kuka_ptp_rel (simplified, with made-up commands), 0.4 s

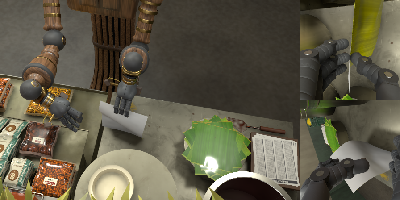R joints 45 -11 70 46 -92 118, 695 55 1199, 14 83 -54, -9 -53 -84, 39, tips 0 17 124, 23 74 147, 0 74 147, -23 74 147. L joints 27 -5 114 -1 -113 -8, 606 198 1172, 46 -8 -88, -87 13 -47, 0, tips 0 10 145, 23 -11 147, 0 -8 145, -23 -12 147. Torso joints 926. Camera 1224 320 2410, -49 -1 -87, -15 99 7

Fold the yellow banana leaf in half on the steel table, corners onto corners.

R: GRIP(39.7)
L: PTP_REL {A1 3.96, A2 -0.41, A3 -8.36, A4 -0.83, A5 1.66, A6 0.17}
